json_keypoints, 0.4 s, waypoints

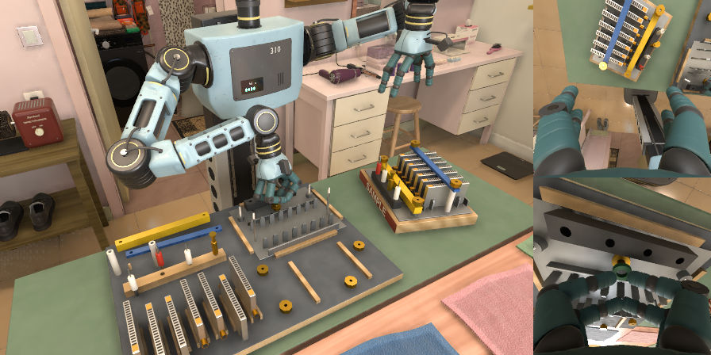R 375 -112 48, 29 5 -95, -18 98 0, 11, tips 19 -14 109, 19 14 109, -19 6 108, -19 -6 108. L 407 246 291, 0 0 -100, 0 -100 0, 112, tips 19 66 131, 19 -66 131, -19 -66 131, -19 66 131. Base. Camera 964 -510 607, -71 43 -56, 53 85 -3
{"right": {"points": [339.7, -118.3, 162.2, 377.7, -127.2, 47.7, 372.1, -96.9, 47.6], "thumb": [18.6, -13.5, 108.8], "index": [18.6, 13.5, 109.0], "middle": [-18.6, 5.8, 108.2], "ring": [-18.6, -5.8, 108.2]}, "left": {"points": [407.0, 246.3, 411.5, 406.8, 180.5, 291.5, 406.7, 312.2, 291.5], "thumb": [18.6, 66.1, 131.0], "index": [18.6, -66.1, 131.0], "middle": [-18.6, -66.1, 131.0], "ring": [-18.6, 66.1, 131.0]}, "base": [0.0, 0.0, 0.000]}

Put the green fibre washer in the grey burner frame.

{"right": {"points": [339.7, -118.3, 150.2, 376.7, -121.9, 35.7, 373.1, -102.2, 35.6], "thumb": [18.6, -9.4, 106.5], "index": [18.6, 6.7, 105.0], "middle": [-18.6, 1.0, 105.1], "ring": [-18.6, -1.0, 105.1]}, "left": {"points": [406.8, 245.3, 411.7, 406.7, 179.5, 291.6, 406.7, 311.2, 291.8]}, "base": [-0.3, 0.3, 0.000]}
